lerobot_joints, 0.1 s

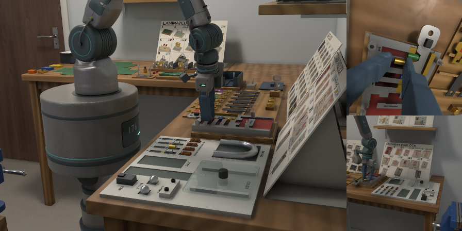R joints 9 27 127 21 29 -28, 445 -24 54, -1 17 -98, 0 98 17, 25. Torso joints 210. Base. Camera 748 -1232 423, -32 90 -29, 95 32 -3
{"j1.pos": 9.3, "j2.pos": 27.1, "j3.pos": 127.0, "j4.pos": 20.5, "j5.pos": 29.3, "j6.pos": -27.8, "grip.pos": 27, "t1.pos": 209.7, "forward.pos": 0.0, "left.pos": 0.0, "turn_left.pos": 0.0}

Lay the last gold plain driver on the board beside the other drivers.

{"j1.pos": 10.5, "j2.pos": 27.4, "j3.pos": 126.7, "j4.pos": 20.3, "j5.pos": 29.4, "j6.pos": -28.8, "grip.pos": 27, "t1.pos": 209.7, "forward.pos": 0.1, "left.pos": 0.0, "turn_left.pos": 0.0}
